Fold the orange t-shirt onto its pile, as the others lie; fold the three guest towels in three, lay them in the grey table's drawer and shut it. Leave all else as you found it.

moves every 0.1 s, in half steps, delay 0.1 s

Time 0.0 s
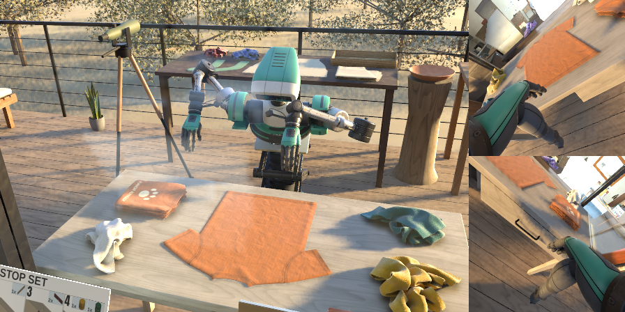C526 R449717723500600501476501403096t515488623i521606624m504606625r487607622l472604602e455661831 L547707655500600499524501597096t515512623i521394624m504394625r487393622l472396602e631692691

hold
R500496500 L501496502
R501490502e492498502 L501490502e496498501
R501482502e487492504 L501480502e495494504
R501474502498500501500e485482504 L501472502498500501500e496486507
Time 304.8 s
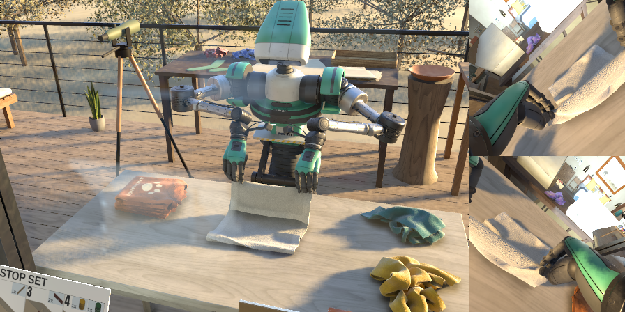C526 R499693593500600500476500403000t516537625i522553626m505551624r487547622l473549609e444646678 L551692574501600500544500590000t516463624i522449626m503454625r487453622l473451609e637664631

R500498500 L500498500
hold
hold
hold
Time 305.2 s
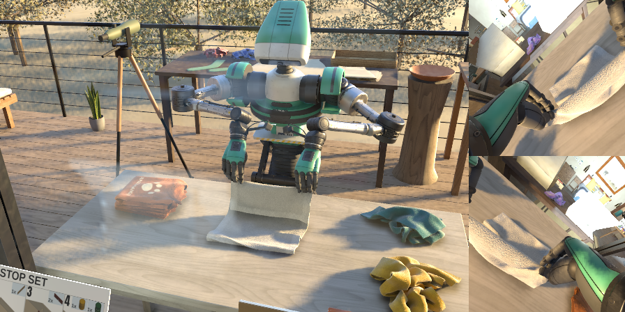C526 R499692592500600500476500403000t516537625i522553626m505551624r487547622l473549609e444645678 L551692573501600500544500590000t516463624i522449626m503454625r487453622l473451609e637664631

hold
hold
hold
hold
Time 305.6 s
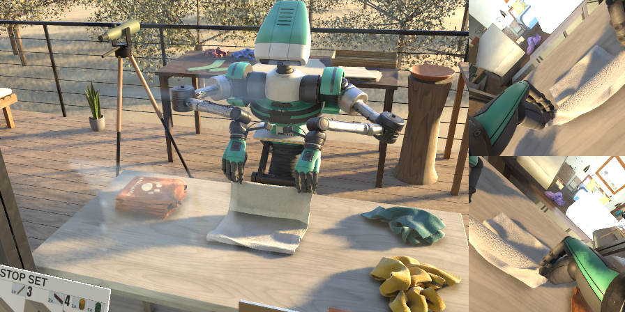C526 R499692592500600500476500403000t516537625i522553626m505551624r487547622l473549609e444646678 L551692573501600500544500590000t516463624i522449626m503454625r487453622l473451609e637664631

hold
hold
hold
hold
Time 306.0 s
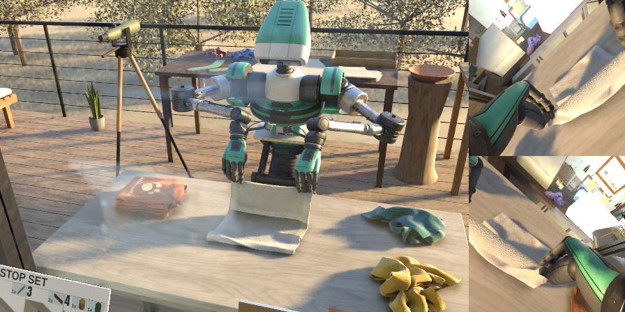C526 R499692592500600500476500403000t516537625i522553626m505551624r487547622l473549609e444646678 L551692573501600500544500590000t516463624i522449626m503454625r487453622l473451609e637664631

R500502506 L502502506
R502506512 L504506511
R504510518498500501500 L504510518499500503500e516496509
R506514523496500501500 L505514521
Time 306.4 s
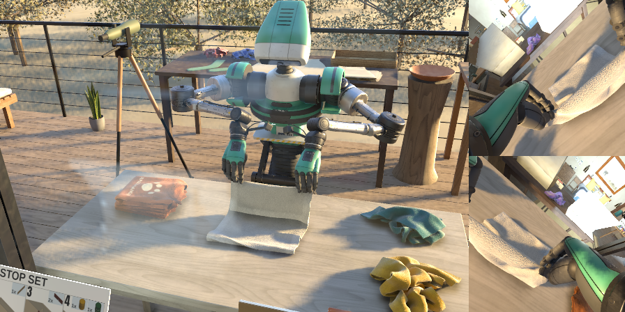C526 R499693594500600500476500403000t516537625i522553626m505551624r487547622l473549609e443646679 L551693575500600500544500590000t516463624i522449626m503454625r487453622l473451609e639664632

R508518529496500501500 L508518529496500501500
R507524533496500501500 L508524535496502501500
R506528538496500501500 L508526537495502504500
R509530539494500502500 L509528539
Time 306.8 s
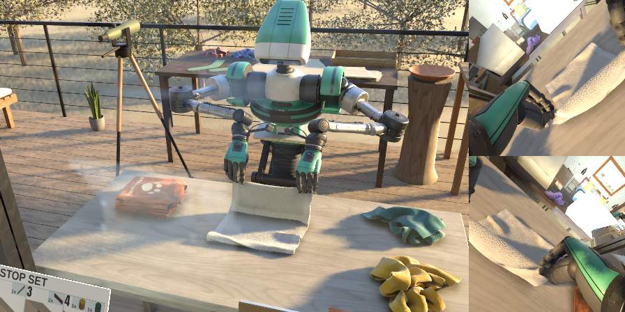C526 R500697599499600497476497403000t516537625i522553626m505551624r487547622l473549609e442648681 L552697580499600497544503590000t516463624i522449626m503454625r487453622l473451609e642665634

R509530539494500502500 L511530539497500503500
R509532539494500502500e488508515 L511532539494500502500
R509534539496500501500 L508532537494502502500
R509532539494500502500 L508532537495502504500
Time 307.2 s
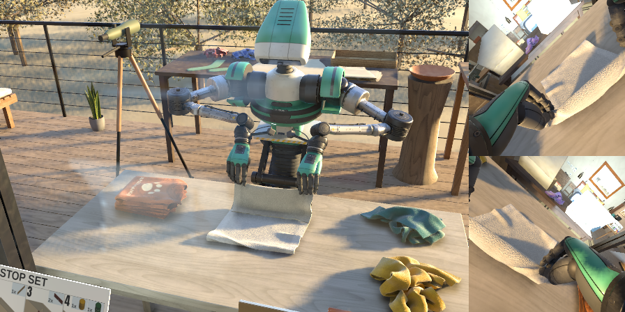C526 R502705608498600492476492403000t516537625i522553626m505551624r487547622l473549609e438651685 L555704589497600493545508589000t516463624i522448626m503454625r487453622l473451609e650666640

R509534539494500502500 L510534537495502504500
R509536539494500502500 L510536537494500502500
R510538537494500500500 L508534537494500502500
R508540535494500500500 L508536535493502504500
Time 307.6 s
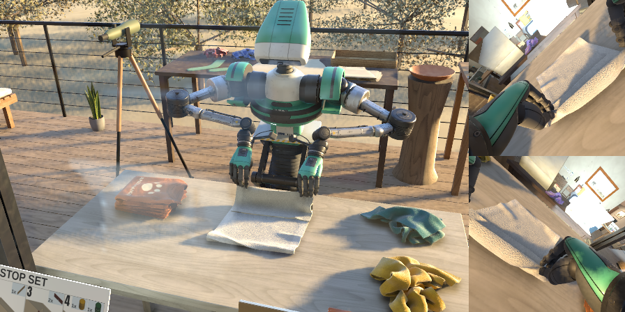C526 R504711615497599488476488404000t516537625i522553626m505551624r487547622l473549609e437654687 L556711596495599489545512588000t517463624i522448626m503454625r487453622l473451609e653667644

R507538533492500503500 L509536533493502504500
R508538531492500503500e499518504 L508536531495502504500
R506536525494500502500 L506534525497500503500
R505534520 L505532521496500501500
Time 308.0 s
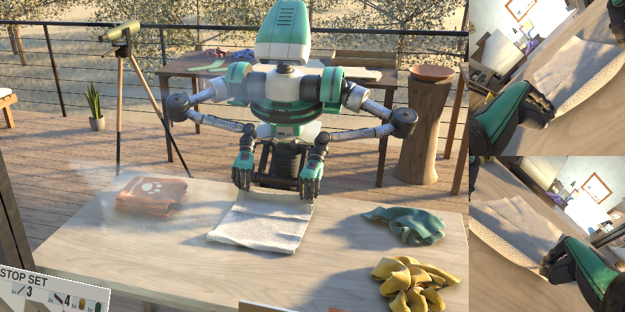C526 R506719622496598483476482405000t516537625i522553626m505551624r487547622l473549609e437659689 L558719603492598485546517587000t517463624i522448626m503454625r487453622l473451609e657668649

R503530516498500501500 L503526516496500501500
R502524512 L502522512
R503516508498500501500 L503518508
R502514506 L501512504498500501500
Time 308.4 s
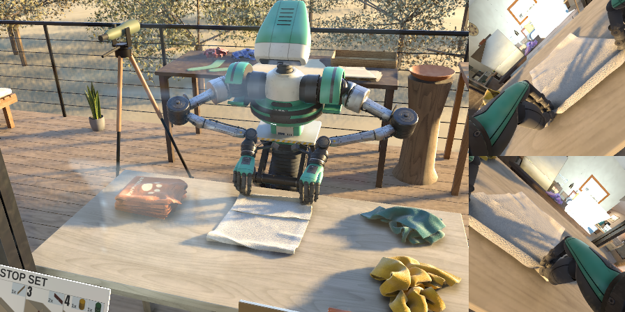C526 R506725626495598480476480405000t516537625i522553627m505551624r487547622l473549609e437663690 L559725606491598483546520587000t517463624i522448626m503454625r487453622l473451609e658669651

L501506502
hold
hold
R501506502t504536482i497478490m500494497r500502500l499502501 L503502501t503464482i497522490m502507496r500498500l499498500
R501504504t501515493i499495497m499506500r500508500l497512502 Lt501484493i498504497m501494499r500492500l498491501
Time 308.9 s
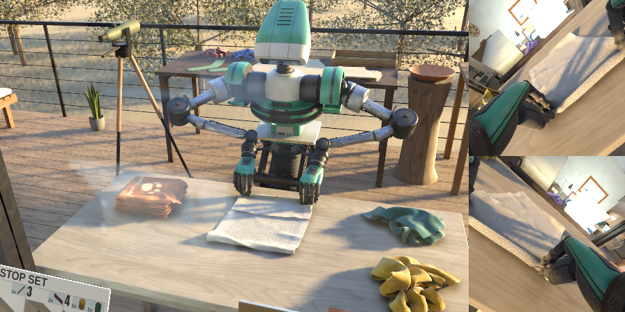C526 R506727626495598480476479405000t516537625i522553627m505551624r487547622l473549609e437664690 L559726607490598482546521587000t517463624i522448626m503454625r487453622l473451609e658670652

R502504506t499489499i499515499m499517501r498527502l499519501 L501502504t499509500i499484500m500478502r500476501l498480501
R502504506t498479500i499521499m500520501r499528501l500522500 L501500504t499519501i500482499m501474501r500478500l500478500
R501502504t499476501i499522499m500519501r501518499 L503498503t499524501i500478498m501479500
R501498504t499487500i499516498m500510500l501508499 L501496504t499514500i500487499m502489499r500491499l501491499
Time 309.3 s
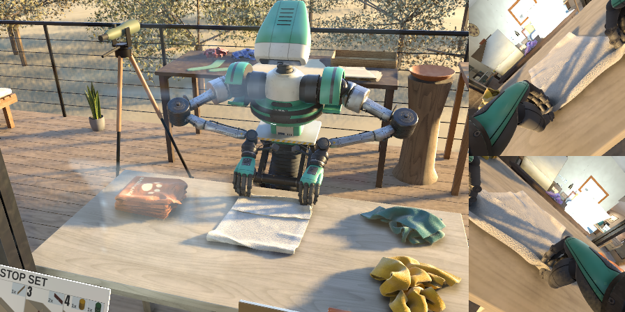C526 R507727627495598480476479405020t515530624i521565626m504566625r486570624l471567610e437664690 L559726608490598482546521587018t516469624i521436626m503435626r487433623l471433610e659670652

R501496504t500497500i500505499m500503500r501501499l501505499 L501496504t500504500i500495500m501496500l501494499
R501496504i500499500 L501496504
R501496502i500496501
R501494502i500497501 L501496502
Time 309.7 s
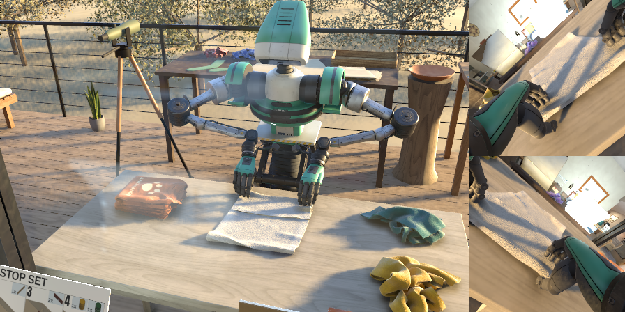C526 R507727628495598480476479405043t515518624i521577625m504575625r488576622l473577609e437664690 L559726608490598482546521587042t515482624i521425625m504424625r487425622l473422609e659669652

L501494502
R501494502 L501494502
R500490500 L500490500
R500484500e497488499 L500484500
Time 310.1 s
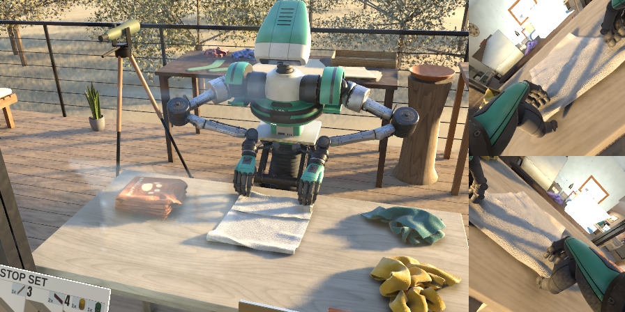C526 R507726628495598480476479405042t515518624i521575626m504575625r488576622l473578609e437664690 L560725609490598482546521587042t515482625i521425625m504424625r487424622l473422609e659669652

R500474500e497482497 L500474500
R500466500 L500466500
R499462498 L499462498
R499462498 L499462496
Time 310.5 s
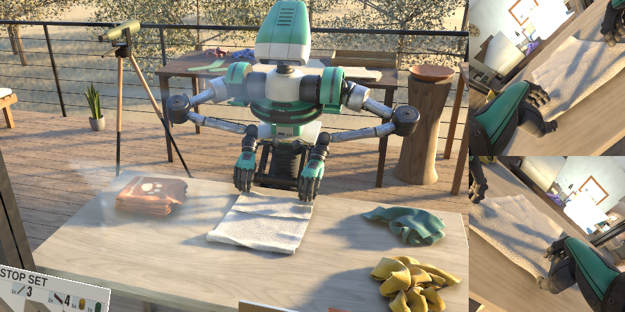C526 R507720628495598480476479405042t515518624i521575626m504575625r488576622l473578609e436660690 L560719608490598482546521587042t515482625i521425625m504424625r487424622l473422609e660666652

R499470496 L498472494502500499500e497486492
R496478489502500499500 L495480491
R490486476504500499500 L492486477504500499500
R483488463506500498500 L487490462506498498500
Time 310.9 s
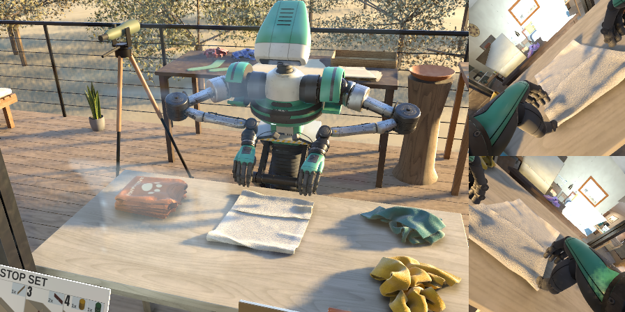C526 R507714627495598481476480405042t515518624i521575626m504575625r488576622l473578609e436658690 L559714607490598482546520587042t515482625i521425625m504424625r487424622l473422609e660664651

R478490446506500498500e501484496 L482492447505498496500
R474490435504502499500e506480487 L476492436503498497500
R471490425504502499500 L475492426504498499500
R467492422504500499500 L474494422504498499500
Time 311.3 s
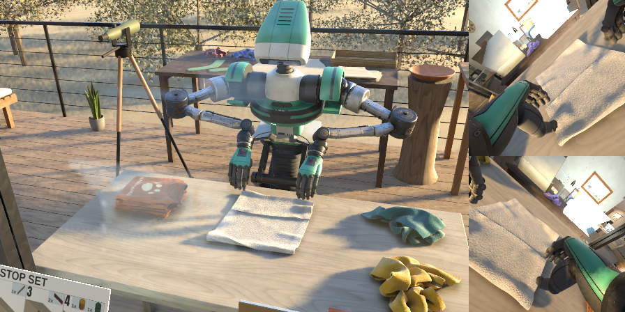C526 R502712616496599485475484404042t515518624i521575626m504575625r488576622l473578609e436655689 L555712597493599486545516588042t515482625i521425625m504424625r487424622l473422609e654667645

R467494420506500498500 L473494420504498499500
R467494420 L473496420503498497500
R468496424504500499500e519492475 L474498424503498497500e451504466
R470498430504500501500 L476498430504498499500
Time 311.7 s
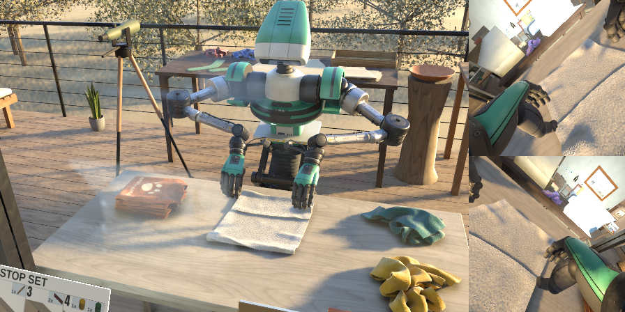C526 R495711599497599489475488404042t515518624i521575626m504575625r488576622l473578609e439654685 L550711580495599490544512589042t515482625i521425625m504424625r487424622l473422609e644671637

R472498436504502501500 L478498436504498499500
R475500439504502499500 L480502439504498499500
R476502441504500499500 L480504441503498497500
R476506441504500499500 L480506441503498497500
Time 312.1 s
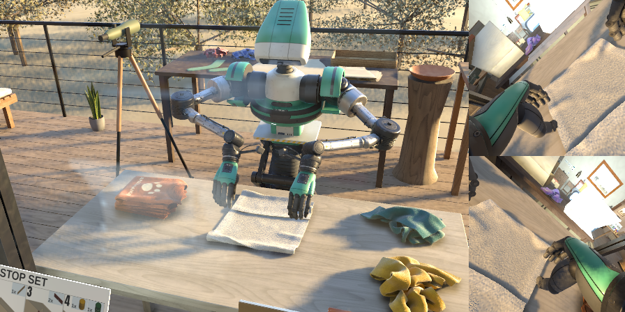C526 R489711585498600493474492404042t515518624i521575626m504575625r488576622l473578609e444653679 L545711566496600494543507590042t515482625i521425625m504424625r487424622l473422609e633671631

R476508441504502499500e530500471 L480508441
R474508441504502499500e534500470 L481508443502498499500
R475508445e535504471 L482510447504498499500
R480508452502500499500 L481508451503498497500
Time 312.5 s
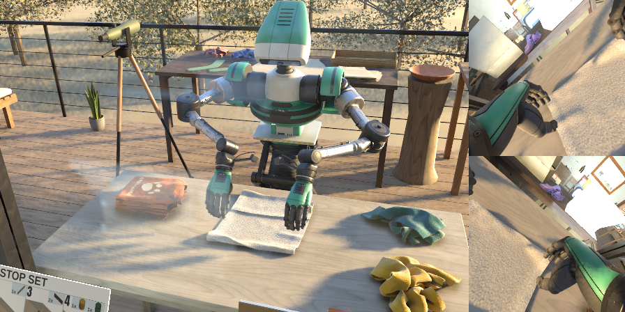C526 R484713572499600497473497404042t515518624i521575626m504575625r488576622l473578609e450654673 L541713553498600497542504591042t515482625i521425625m504424625r487424622l473422609e622672627

R484510459504500499500 L484510459
R485508463 L488508464502500499500
R487508468 L492508469
R489506474501502502500 L491506473500498500500
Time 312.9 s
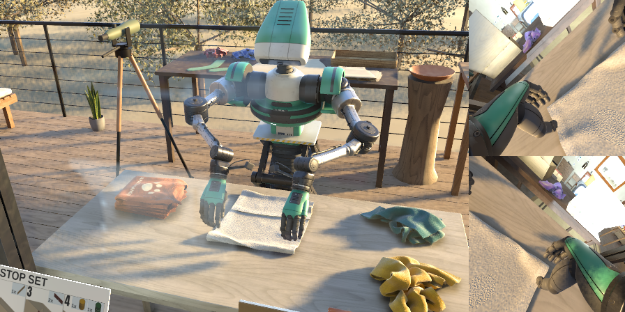C526 R480715562500600499473499404042t515518624i521575626m504575625r488576622l473578609e460656666 L537715543499600500542500591042t515482625i521425625m504424625r487424622l473422609e609670624

R492504482 L492504482
R494502487502500499500 L496502489499500498500
L498500494
L499500498500500500500
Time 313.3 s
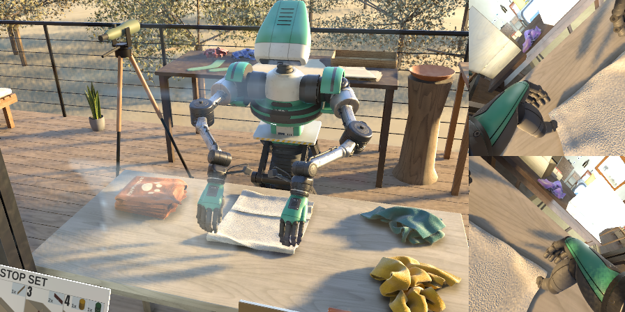C526 R478716558500600501473501404042t515518624i521575626m504575625r488576622l473578609e464657664 L536716540500600500541500591042t515482625i521425625m504424625r487424622l473422609e605669623

hold
hold
R497510497500502500500t500505500i500495500m500495500r500495500l500495500 L499510496502496499500t500495500i500505500m500505500r500505500l500505500
R495524491504504499500 L497524492504494499500
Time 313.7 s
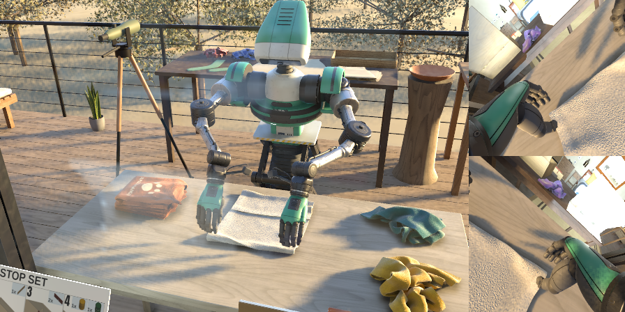C526 R478717558500600501473501404042t515518624i521575626m504575625r488576622l473577609e464657664 L536716539500600501541499591042t515482625i521425625m504425625r487425622l473422609e605669623

R494534489506504498500i500498500m500499500 L496534489506494498500i500501500m500501500
R494536487506504498500t501513497i500493498m500497499 L498536488505492496500t501488498i500504499m500502499
R492534490504504499500t500502500i500498500m500499500 L499534490505492496500t500499500i500501500m500501500
R495528491504504499500t501508498i500495499m500497499 L499526492504494499500
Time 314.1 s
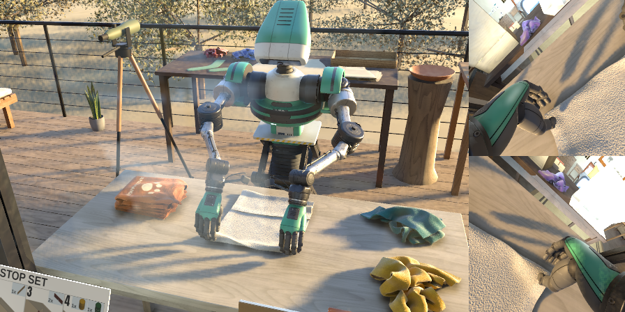C526 R477724556502600505470505405026t515528623i521568625m504571625r488571622l473573609e471660661 L535724537502600505536495593028t516472624i521430625m504429625r487429622l473427609e598670623

R496514495t500494501i500503501m500500501 L500514494
hold
Rm500501501 Lt500502500
hold
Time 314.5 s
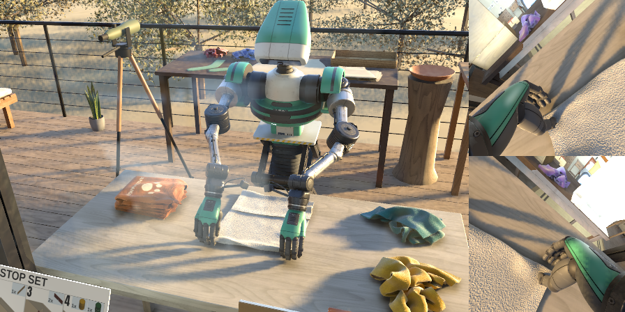C526 R476727555502600506469506405030t515524624i521570625m504570625r488571622l473573609e478662659 L535727536502600506534493594031t515476624i521430625m504429625r487429622l473427609e594670624

hold
R500500500
R500502500 L501502502
R501504502 L501504502t499501500
R501504502 L501506502
R500504500 L500506500
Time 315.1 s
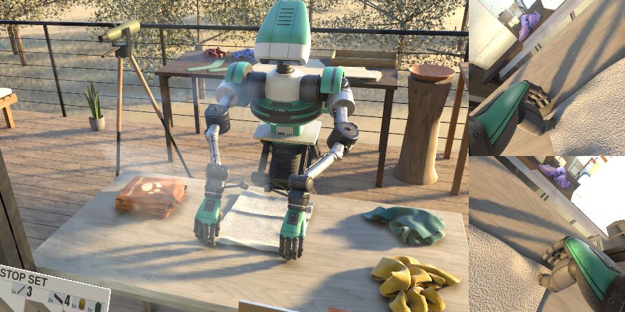C526 R476728555502600506469506405032t515523624i521570626m504570625r488571622l473573609e478662659 L535727536502600506534494594032t515477624i521430625m504429625r487429622l473427609e594670624

R500506500 L500506500
R500506500
R500506500
R502506499 L501506502
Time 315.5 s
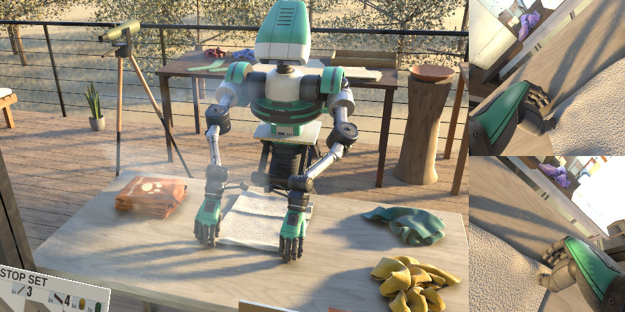C526 R476729555502600506469506405032t515523624i521570626m504570625r488571622l473573609e479663659 L535727536502600506534494594032t515477624i521430625m504429625r487429622l473427609e594670624

R500506500
R500506500
L502506499
Rt500500501 Lt501502501
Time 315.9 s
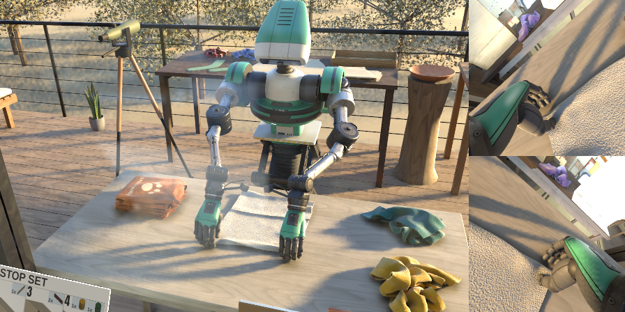C526 R476729555502600506469506405032t515523624i521570625m504570625r488571622l473573609e480663659 L535728536502600506534494594031t514476624i521430625m504429625r487429622l473427609e594670624

hold
hold
Rt500503500i500497500m500497500r500497500l500497500 Lt500499500i500502500m500503500r500503500l500503500
R501504502t500506500i500495500m500495500r500495500l500495500 L501506502t500495500i500505500m500505500r500505500l500505500
Ri500494500m500495500r500495500l500495500 Lm500505500r500505500l500505500
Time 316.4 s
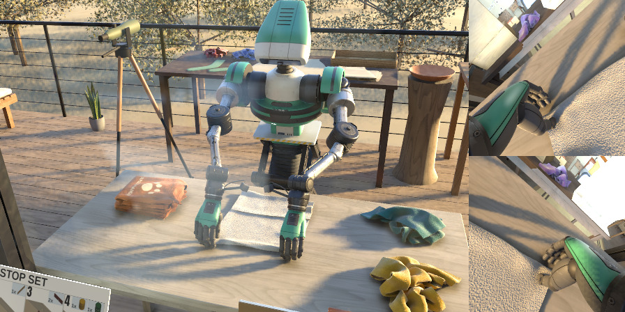C526 R476729556502600506469506405027t515525625i521568626m504568626r488568622l473570609e480663659 L535727537502600506534494594028t515475624i521432625m504432625r487432622l473430609e594671624

R499506503t500506500i500494500m500495500r500495500l500495500 L501506502i500505500m500505500r500505500l500505500
R501506502t500506500i500494500m500495500r500495500l500495500 L503508501t500495500i500505500m500505500r500505500l500505500
R501506502t500506500i500494500m500494500r500495500l500495500 L503508501t500495500i500505500m500505500r500505500l500504500
R499506503t501507500i500494500m500494500r500495500l500495500 L503508501t501494500i500505500m500505500r500505500l500504500
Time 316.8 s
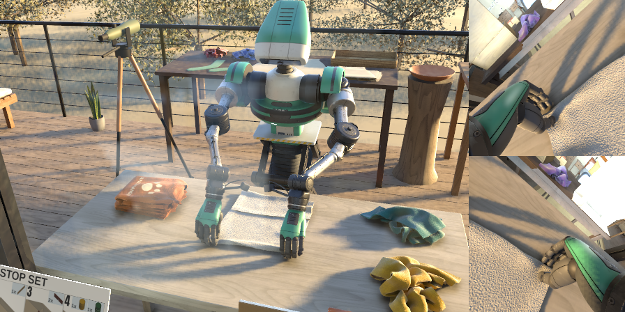C526 R477729556502600506469506405017t514529625i521561626m504562626r488563622l473564609e478663660 L536727537502600506534494594020t515472625i521437625m504438626r487438622l473435609e595671624

R499506503t501508499i500493499m500494499r500495500l500495500 L503508501t501494500i500505500m500505500r500505500l500504500
R499508503t501509499i500492499m500494499r500495500l500495500 L501508502t500493500i500505500m500505500r500505500l500504500
R499508503t500503499i500492499m500494500r500495500l500495500 L501508502t500493499i500505500m500506500r500505500l500504500
Ri500497499r500494500l500495500 L503508501t500497499i500505500m500506500r500506500l500504500
